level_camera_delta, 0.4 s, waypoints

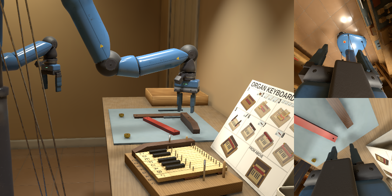R 166 325 1292, 0 100 0, 94 0 -33, 42. L -481 315 1632, 0 100 0, 82 0 -58, 94. Base. Camera 1300, 0 21 98, 100 -2 0

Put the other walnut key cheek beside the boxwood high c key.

R534514602501455500500 L500500500 B500500500
